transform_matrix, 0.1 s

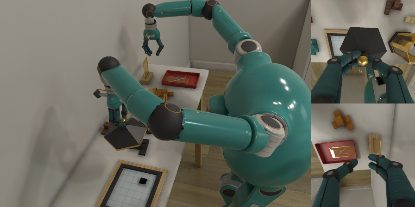R 486 -471 184, 1 1 -100, 98 -20 1, 25, tips 0 -21 146, 12 20 147, -12 20 147. L 502 131 261, 0 -1 -100, -19 -98 1, 14, tips 0 18 145, 12 -12 146, -12 -15 146. Base. Camera 192 852 984, 18 -74 -65, -98 -15 -10
right matrix: 0.196 0.981 0.010 0.486 0.981 -0.196 0.009 -0.471 0.011 0.008 -1.000 0.184; gripper: 0.025; thumb: 0.000 -0.021 0.146; index: 0.012 0.020 0.147; middle: -0.012 0.020 0.147
left matrix: 0.983 -0.186 0.002 0.502 -0.186 -0.983 -0.007 0.131 0.003 0.006 -1.000 0.261; gripper: 0.014; thumb: 0.000 0.018 0.145; index: 0.012 -0.012 0.146; middle: -0.012 -0.015 0.146
base: 0.000 0.000 0.000

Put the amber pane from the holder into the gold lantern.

right matrix: 0.202 0.979 0.014 0.521 0.979 -0.202 0.006 -0.474 0.009 0.013 -1.000 0.183
left matrix: 0.982 -0.186 0.005 0.501 -0.186 -0.982 -0.007 0.131 0.007 0.006 -1.000 0.263; gripper: 0.000; thumb: 0.000 -0.011 0.130; index: 0.012 0.011 0.134; middle: -0.012 0.012 0.132
